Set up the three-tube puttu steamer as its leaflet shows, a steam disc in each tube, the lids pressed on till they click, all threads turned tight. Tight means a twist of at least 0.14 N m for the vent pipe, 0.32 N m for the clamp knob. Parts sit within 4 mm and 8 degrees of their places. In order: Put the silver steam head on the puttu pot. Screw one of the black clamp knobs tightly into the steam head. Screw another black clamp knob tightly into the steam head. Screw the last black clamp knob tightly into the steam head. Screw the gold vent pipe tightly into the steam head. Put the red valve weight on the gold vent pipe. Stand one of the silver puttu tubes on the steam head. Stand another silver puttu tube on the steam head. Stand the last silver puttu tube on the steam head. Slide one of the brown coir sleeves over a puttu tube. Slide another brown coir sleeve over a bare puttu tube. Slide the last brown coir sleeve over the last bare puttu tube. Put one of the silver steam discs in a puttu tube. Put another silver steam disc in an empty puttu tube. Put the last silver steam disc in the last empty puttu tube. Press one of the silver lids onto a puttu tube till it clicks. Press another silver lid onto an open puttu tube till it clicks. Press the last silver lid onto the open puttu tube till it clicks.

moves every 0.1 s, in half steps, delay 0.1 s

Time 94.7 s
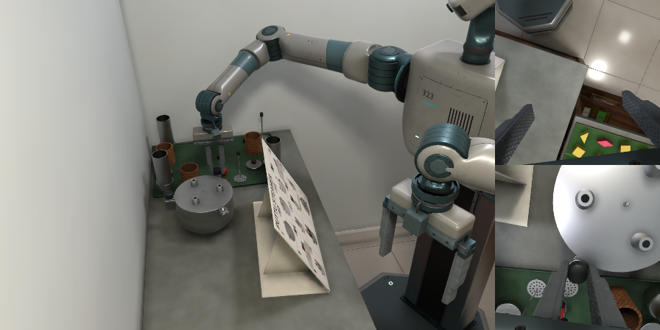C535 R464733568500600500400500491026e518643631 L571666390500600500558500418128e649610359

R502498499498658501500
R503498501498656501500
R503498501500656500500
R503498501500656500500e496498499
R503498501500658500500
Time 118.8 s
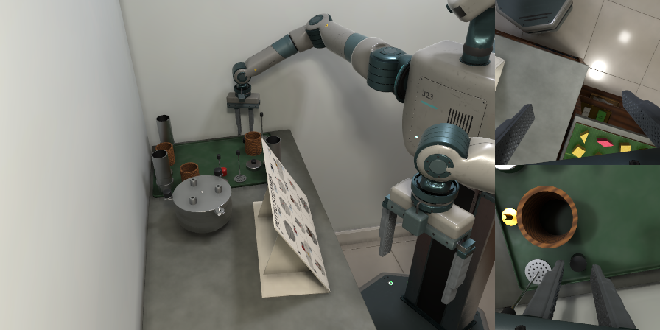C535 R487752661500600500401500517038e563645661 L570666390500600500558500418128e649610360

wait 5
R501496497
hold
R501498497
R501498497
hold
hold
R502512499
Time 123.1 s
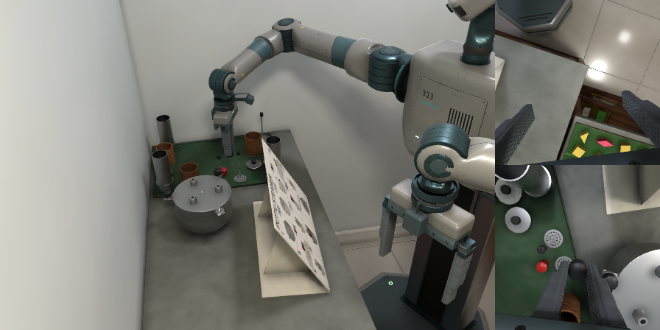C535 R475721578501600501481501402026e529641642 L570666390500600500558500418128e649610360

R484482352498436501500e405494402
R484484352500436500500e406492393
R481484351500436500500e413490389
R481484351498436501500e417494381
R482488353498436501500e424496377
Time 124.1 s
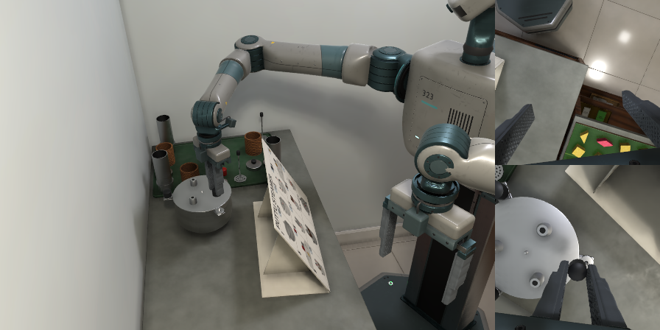C535 R467720522501600500563500423026e498640600 L571667390500600500558500418128e650609360

R500530487498490501500
R501516497
hold
hold
hold
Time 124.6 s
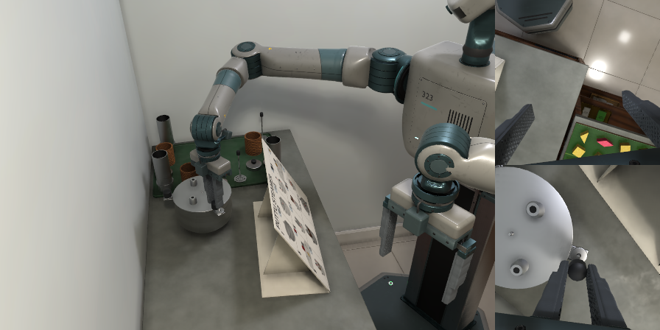C535 R466726517501600500571499430026e497643596 L571666390500600500558500418128e650610360

hold
R509500508
R514502512
R517506516
R517508514
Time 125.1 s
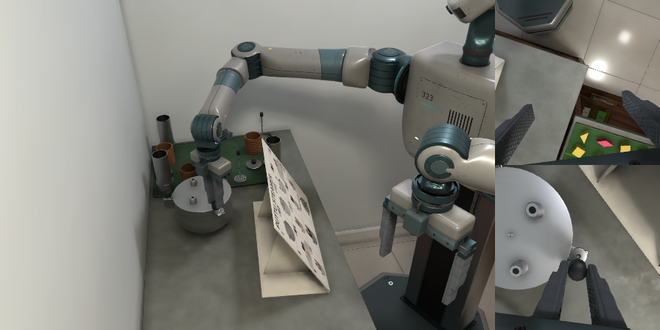C535 R467726518500600500571499430026e497643596 L571666390500600500558500418128e650610360

R511508509
hold
hold
hold
hold
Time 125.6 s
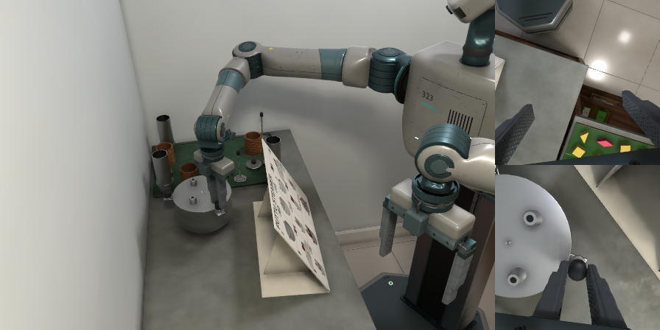C535 R468728519501600500571499430026e498644598 L571666390500600500558500418128e650610360

hold
hold
R503498501
hold
R503498503
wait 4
R502498499
R501498497
R501500497
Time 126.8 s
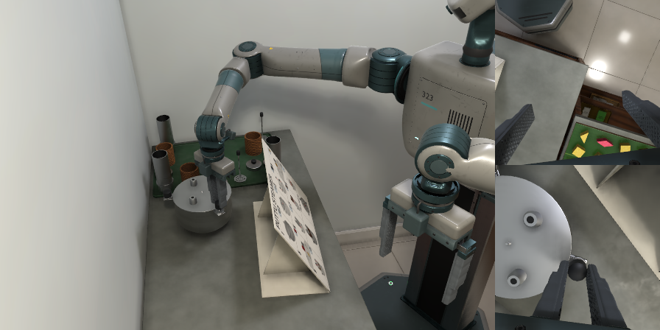C535 R469728520501600500571499430026e498644599 L571666390500600500558500418128e650610360

R501504497501500502500
R502508499
R503512501
R504514501
R504512501
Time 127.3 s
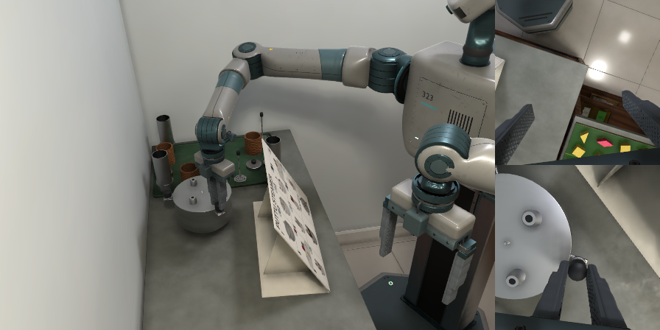C535 R468730519500600500571500430026e497644598 L571666390500600500558500418128e650610360

hold
R503498501
hold
hold
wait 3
R502498499500548500500
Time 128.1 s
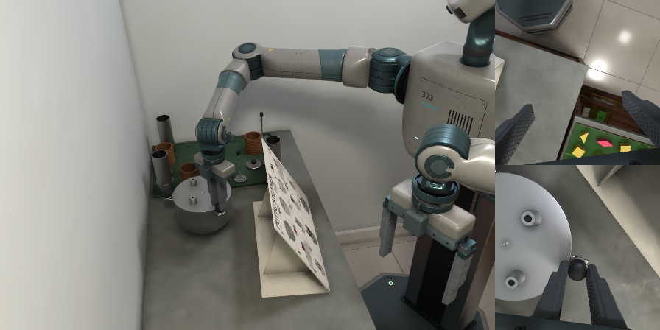C535 R468730519500600500571500430026e498645598 L571666390500600500558500418128e650610360

R502498499500594500500
R502498499500636500500
R502498499500650500500e498504494
R502498499500654500500
R502498499500654500500
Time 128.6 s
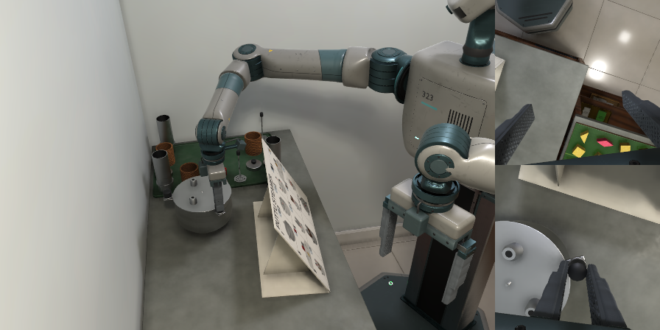C535 R468730519500600500510500400026e498646598 L571666390500600500558500418128e650610360

R502498499500634500500
R503498501500604500500e499502496
R503498501500576500500
R503498501500560500500
R503498501500554500500
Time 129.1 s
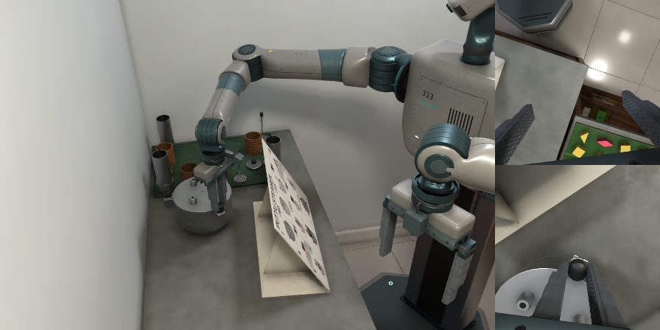C535 R468730519500600500437500423026e498646598 L571666390500600500558500418128e650609360

R503498501500552500500
R503498501500562500500
R503498501500592500500e496498495
R503498501500622500500
R503498501500644500500
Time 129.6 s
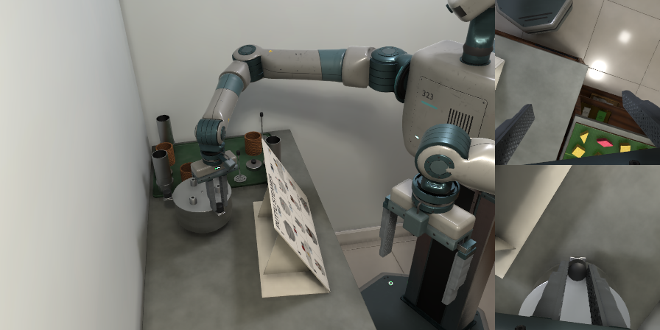C535 R468730519500600500409500459026e498646598 L571667390500600500558500418128e650609360

R503498501500654500500
R503498501500656500500
R503498503501656502500e498500494
R503498503501656502500
R503498503501658502500
